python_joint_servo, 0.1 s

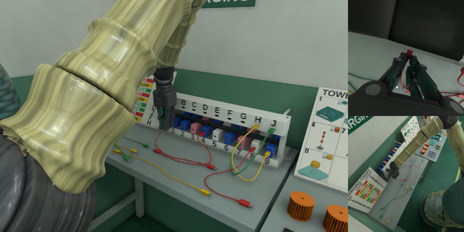R joints 137 8 30 103 -44 -44 60, 749 -37 67, 11 -2 -99, -17 -99 0, 12. Torso joints 500. Base. Camera -48 -472 435, 84 42 -34, 46 -89 2
arm.servo_j([2.387, 0.145, 0.526, 1.790, -0.774, -0.762, 1.052])
arm.gripper.move(0.012)
torso.move(0.500)
base.move(0.000, 0.000, 0.000)

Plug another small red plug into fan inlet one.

arm.servo_j([2.384, 0.139, 0.518, 1.779, -0.782, -0.751, 1.053])
arm.gripper.move(0.007)
